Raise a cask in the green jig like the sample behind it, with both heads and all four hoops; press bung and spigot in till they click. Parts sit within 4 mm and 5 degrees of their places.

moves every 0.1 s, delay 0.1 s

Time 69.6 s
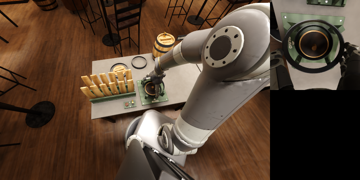C565 R540673339500600502482498598152t500389663i530599672m500603669r470599673e547525278

R500505500
R500502500t500512507i500493503m500495503r500493503
R500501500t500504502i500498501m500498501r500498501
R500501500500500499500t500499499i500501499m500501499r500501499
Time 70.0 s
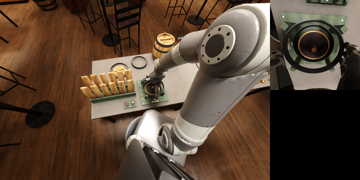C565 R540676340500600502482498598152t500389663i530599673m500603669r470599673e547526281

Rt500498498i500502498m500502498r500502498
Rt500497497i500503497m500504497r500503497
Rt500496497i500504497m500505497r500505497
Rt500493494i500514491m500509495r500514491
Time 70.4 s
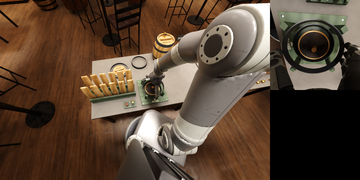C565 R540676340500600502482498598152t500386661i530601670m500606667r470602670e546526281

Rt500495496i500513492m500508495r500513492
Rt500499499
Ri500505497m500503498
R500496500m500502499
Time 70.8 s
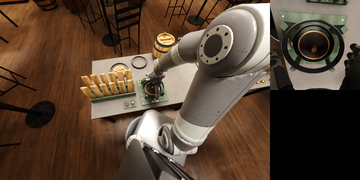C565 R540676340500600502482498598152t500382657i530614662m500614662r470615662e546526281

R500490500r500501499e498490498
R500483499e498482500
R500478500e500478499
R501475500e501478496
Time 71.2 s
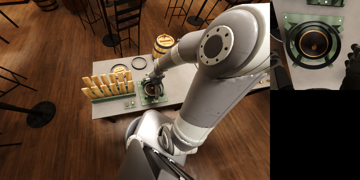C565 R540675339500600502482498598152t500382658i530616661m500616662r470615662e546527280

R501477500e500479497
R500480500e500480499
R499481500e500481500
R500481500e500480500
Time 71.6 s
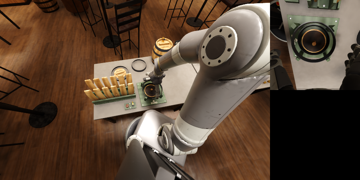C565 R540674340500600502482498598152t500383658i530616661m500616662r470615662e546526279

R500480500e500480500
R500482500e500481501
R500482500e500481500
R500482499e500481500
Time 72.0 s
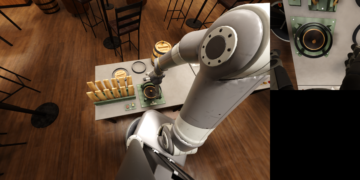C565 R540674340500600502482498598152t500383658i530616661m500616662r470615662e546526279

R500483500e500481502
R500489500e499485506
hold
hold
